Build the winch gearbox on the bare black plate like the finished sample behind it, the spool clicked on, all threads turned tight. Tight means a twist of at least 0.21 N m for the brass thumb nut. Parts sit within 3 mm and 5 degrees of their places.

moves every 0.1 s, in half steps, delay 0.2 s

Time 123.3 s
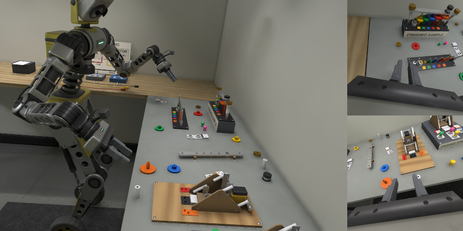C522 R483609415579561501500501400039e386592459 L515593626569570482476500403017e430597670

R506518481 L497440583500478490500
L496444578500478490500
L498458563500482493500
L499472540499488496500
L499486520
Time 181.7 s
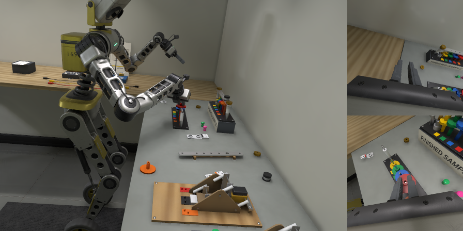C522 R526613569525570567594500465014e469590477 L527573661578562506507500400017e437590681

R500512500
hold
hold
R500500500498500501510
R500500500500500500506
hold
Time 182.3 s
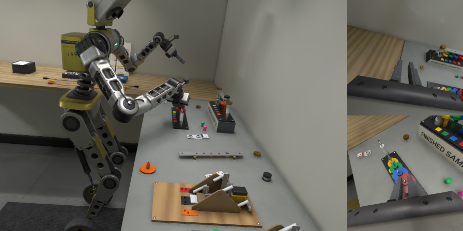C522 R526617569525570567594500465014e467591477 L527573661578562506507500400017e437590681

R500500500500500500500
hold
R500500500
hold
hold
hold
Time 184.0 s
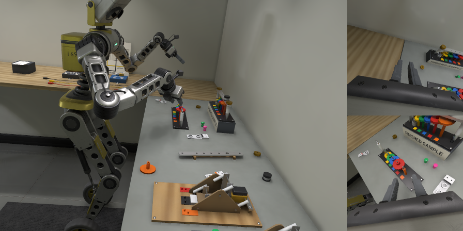C522 R518602541537571559585500447037e454580457 L527573661578562505507500400017e437590681

R472502398498528504500
R473502402497526502500
R474500404498526501500
R473500402498528501500e459330504
R472502398498528501500e461358520
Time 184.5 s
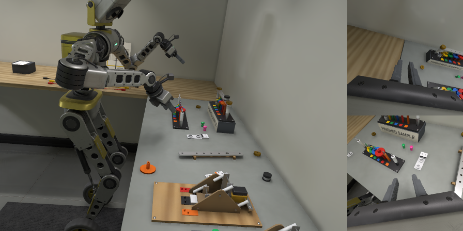C522 R510602513550573546567500426037e432552440 L527573661578562505507500400017e437590681

R471502393498528501500e464386528
R471512393498528501500e466424524
R472522395498528501500e463468514
R472534398500528503500
R471542400498530504500
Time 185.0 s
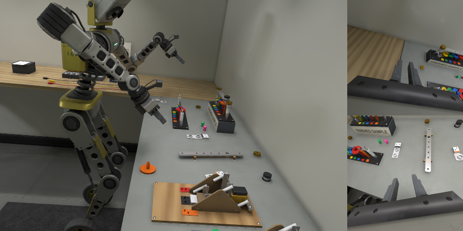C522 R502604484560574530545500411037e422516444 L527573661578562505507500400017e437590681

R473546402498530504500
R474546404500530503500
R472546405500528503500
R471544410500526503500
R478536430498522501500
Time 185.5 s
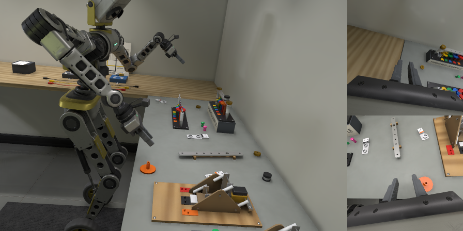C522 R495615457564576513518501402037e411521444 L527573661578562505507500400017e437590681

R486522456498514501500
R494510477498506501500
hold
hold
hold
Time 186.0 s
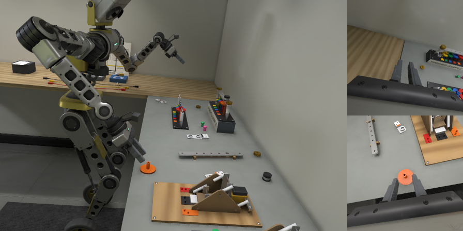C522 R491622443565576503505500400037e407527443 L527573661578562505507500400017e437590681

hold
R516516501500500500488
R530530504
R527530503
R517524503
R511520502
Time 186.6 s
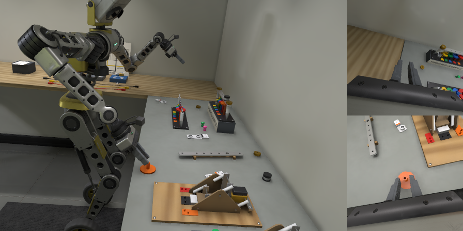C522 R495626444565576503505500400025e408532442 L527573661578562505507500400017e437590681

R509520499
R504512499
hold
hold
R500500500501500502475
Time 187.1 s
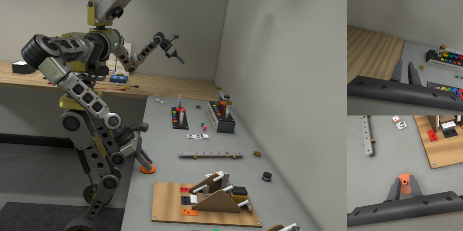C522 R497631444565576503505500400025e410538440 L527573661578562505507500400017e437590681

hold
hold
hold
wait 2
R501474502
R502448510
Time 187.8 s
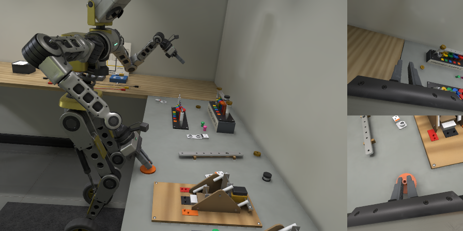C522 R497631444564577503505501400011e411538440 L527573661578562505507500400017e437590681

R510442542498492501500e495460506
R521444571499484498500e498474504
R525444588500480500500e500488503
R527442594500480500500
R524446596500480500500
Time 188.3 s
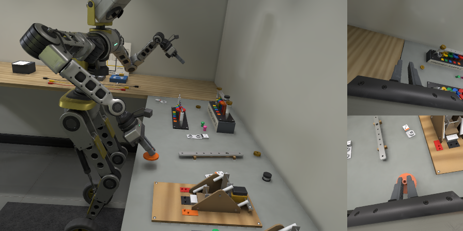C522 R499619453564577506510500401011e410530442 L527573661578562506507500400017e437590681

R525446595502480499500
R527450598502478499500
R527458601500478500500
R527472604500480500500
R529486607502480499500
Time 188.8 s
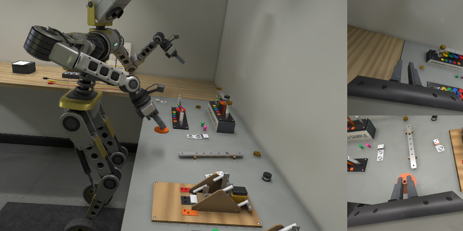C522 R506604479561577519530500404011e413532441 L527573661578562506507500400017e437590681

R530494609502480499500
R530498609500480500500
R529500607500480500500
R529500607502480499500
R528500610502480499500e600554542
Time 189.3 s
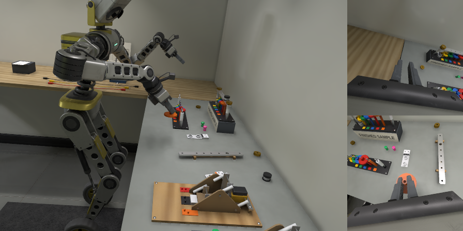C522 R514600509556577530548500412011e434547440 L527573661578562506507500400017e437590681

R528500610500480500500e599548550
R527502608500478500500e594544561
R527506608500478500500e588536565
R527512604500480500500
R524518593502484499500
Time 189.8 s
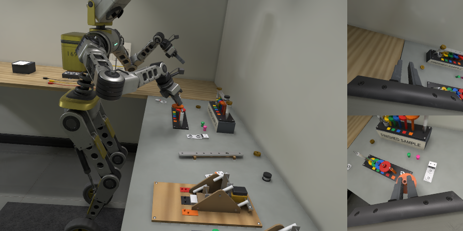C522 R522600539549577541564500423011e461562452 L527573661578562506507500400017e437590681

R515526563502488499500
R506528530
R501518509500498500500
R500506503
hold
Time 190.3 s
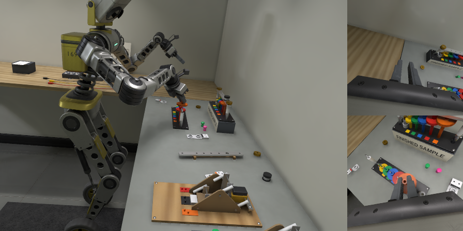C522 R527606559544577547574500432011e475570467 L527573661578562506507500400017e437590681

hold
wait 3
R502506499
R500512497
R500514497
R500516500
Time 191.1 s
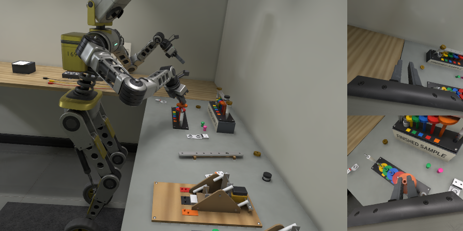C522 R527607559543577547574500433011e475570467 L527573661578562505507500400017e437590681

R500526500
R500534500
R500524500
hold
hold
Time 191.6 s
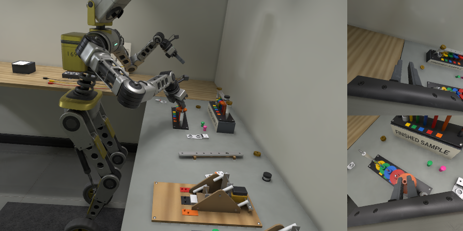C522 R527613559543577548574500433011e474573468 L527573661578562505507500400017e437590681

hold
R500500500500500500510
R502500499500500500508
hold
R500498500
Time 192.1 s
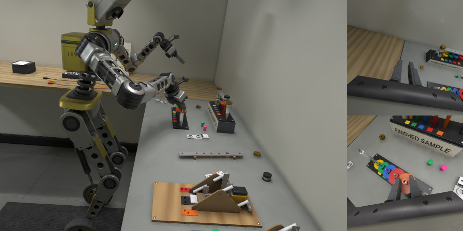C522 R527614559543577547574500433021e474573468 L527573661578562505507500400017e437590681

hold
hold
hold
R491482487500500500531
R485462472500502500500
R497452453497508502500
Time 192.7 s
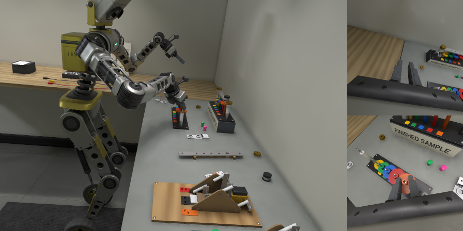C522 R527614559543577547574500433019e474573468 L527573661578562505507500400017e437590681

R514454436493514507500
R530466420492518510500e486460470
R536480409491520511500e485460472
R540490404491520511500
R540498401491522511500
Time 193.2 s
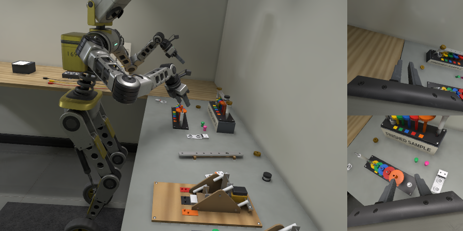C522 R529603545544580540567500426050e470565460 L527573661578562505507500400017e437590681

R539502402491522511500
R540502404492522513500
R540506404492520513500
R538512405492518510500
R536528409495520511500
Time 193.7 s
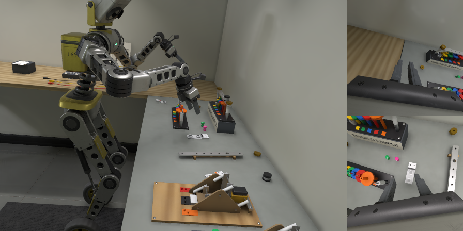C522 R540602518541588524550501414050e466559454 L527573661578562505507500400017e437590681

R534544413495522513500
R531556419495522513500
R528560422495522513500
R527560424495520513500
R526554430495520511500
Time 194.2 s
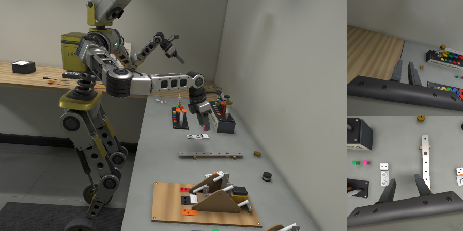C522 R550611493533593513532501405050e466560455 L527573661578562505507500400017e437590681

R520540449496514508500
R513524469498508504500
R505510487498504501500
hold
hold
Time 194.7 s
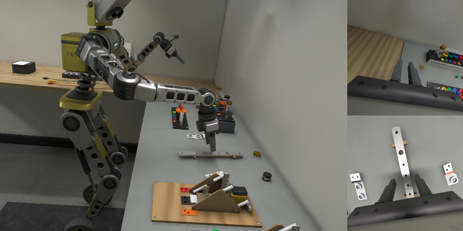C522 R556624477526597505518501402050e471563460 L527573661578562506507500400017e437590681

hold
hold
R507516503500500500488
R512532504
R511534505
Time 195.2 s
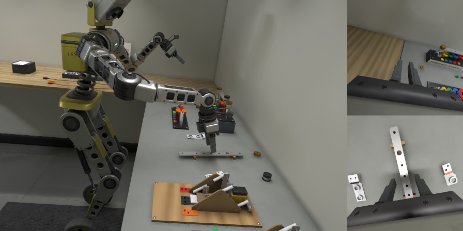C522 R556624476526597505517500402047e471563460 L527573661578562505507500400017e437590681

R507524503
R504520502
R503518500
R500512500
hold
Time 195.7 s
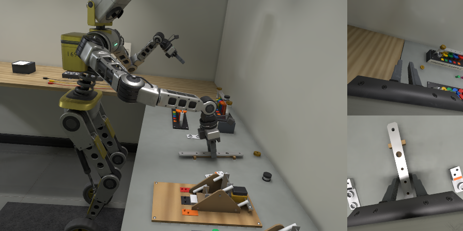C522 R558632477525597505517500402038e474566464 L527573661578562505507500400017e437590681

hold
R500500500500500500462
hold
hold
hold
hold
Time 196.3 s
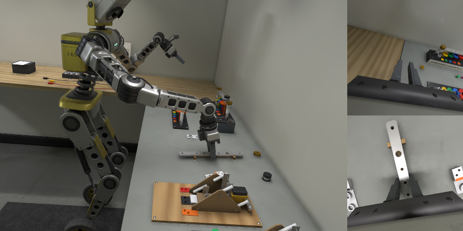C522 R558633477525597505517500402023e474567464 L527573661578562505507500400017e437590681

hold
R499474498
R493450497500504500500
R480452489500518500500
R466466483500530500500
R458476478500536500500
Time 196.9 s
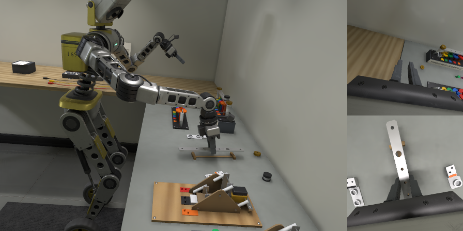C522 R557626477526597504514500401024e473565462 L527573661578562505507500400017e437590681

R456480479500536500500
R459480480500536500500
R459480480500538500500
R455480478501538502500
R452480477501538502500
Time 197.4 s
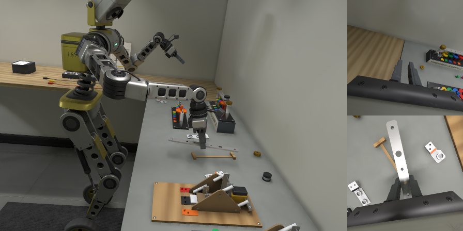C522 R546620471526596495480500402024e464561454 L527573661578562505507500400017e437590681

R452480477500538500500
R452478477500536500500
R452478477500536500500
R452478477501538502500
R451478476500538503500
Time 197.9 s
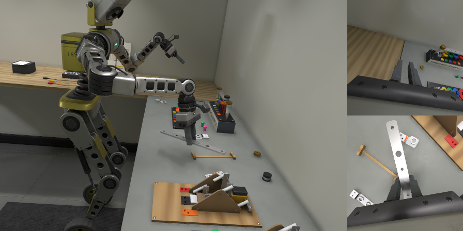C522 R533614465523596486447500415024e454557447 L527573661578562505507500400017e437590681

R449478477498536501500
R452480480500536500500
R457480481501538502500
R457482481501538502500
R456480479500536500500
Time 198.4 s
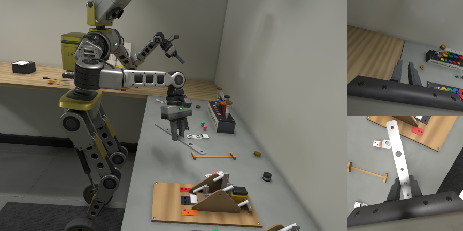C522 R519608459516596479420500439024e445552443 L527573661578562505507500400017e437590681

R455480481500536500500
R456480482500536500500
R464484484500528500500
R475488488500520500500
R487494495
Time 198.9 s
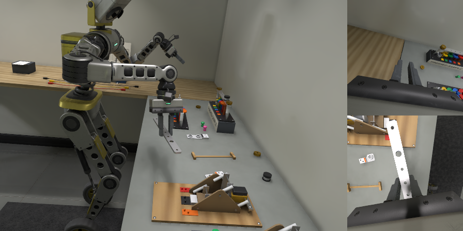C522 R507603453508597475405500470024e437547440 L527573661578562505507500400017e437590681

hold
R500500500500502500500
hold
hold
hold
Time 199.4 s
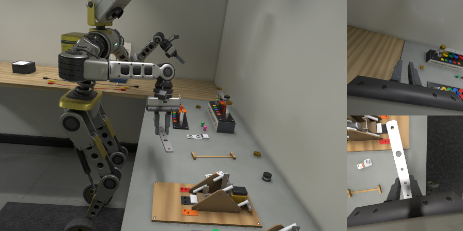C522 R505602452506597475403500477024e434546440 L527573661578562505507500400017e437590681

B492500498
B478500496
B463500493
B452500491
B445501490
B444501490
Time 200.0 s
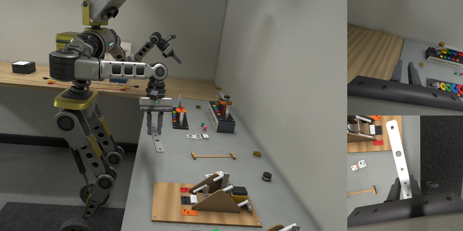C522 R495602451506597475402500478024e424546439 L519573659578562505506500400017e430590680

B447501490
B455500491
B467500494
B482500497
B495500500
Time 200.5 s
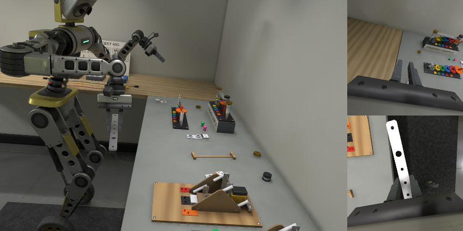C522 R461602447505597474402501482024e390546438 L493573654579562502502500400017e405590679

R503500500500500503500 B501500506
B502500514
B501500522
R501500502 L498500501 B500500529
B499500536
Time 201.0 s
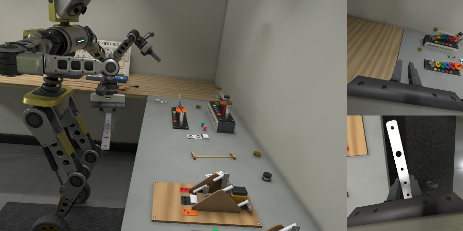C522 R458602449505597474402499480024e388546439 L488573656579562503504500400017e399590679

L498500501 B499500542
B500500549
R501498502500498500500 B500500555
L501500502 B500500561
B500500565
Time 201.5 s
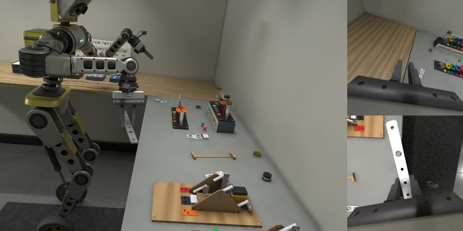C522 R475602464508597475406499466024e407546444 L473573673577562514518500402017e382590683

L498500501 B500500570
B500500574
B500500577
B500500578
R501500502 B500500580
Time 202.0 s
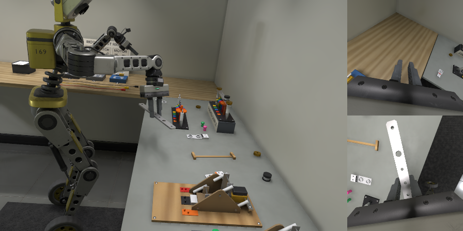C522 R498602495514597478418499443024e438546458 L443573697571562534543500410017e352590683

B500500582
L498500501 B500500582
B500500581
R499498498502500499500 L500500500 B500500580
B500500579
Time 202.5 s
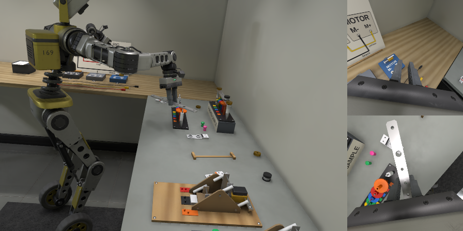C522 R515602540520597484440499420024e468547486 L399573715557562554568500427017e317590673

B500500576
B500500573
R500500500 B500500569
B500500564
B500500559
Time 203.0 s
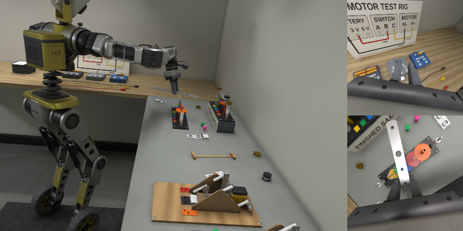C522 R517602585524597491466500406024e488546519 L355573718539562568587500451017e289590654

B500500553
B500500547
R500500497 L503500500 B500500541
B500500534
B500500527
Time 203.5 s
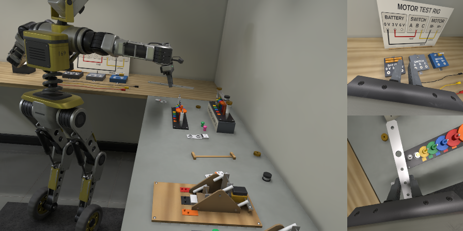C522 R509602617526597497487500401024e496546547 L322573712523562575596500471017e272590635

B500500520
B500500512
R502498499 L503500500
hold
hold
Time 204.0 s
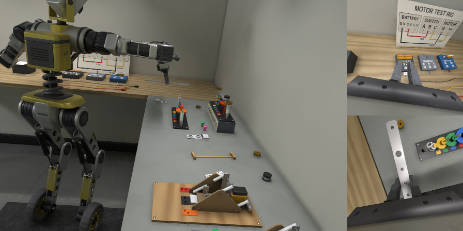C522 R504602630526597499497500400024e497546559 L309573707516562577598500480017e266590626

hold
hold
R502500479500514500500
R506500459500530500500
R507500451500536500500
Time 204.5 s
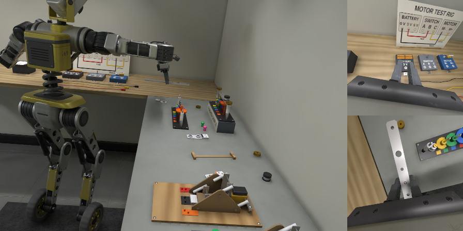C522 R504602630526597499496500400024e497546559 L309573707516562577598500480017e266590626

R506500449498538501500
R505500452498538501500
R504498453500536500500
R505498452500536500500
R506500449500538500500
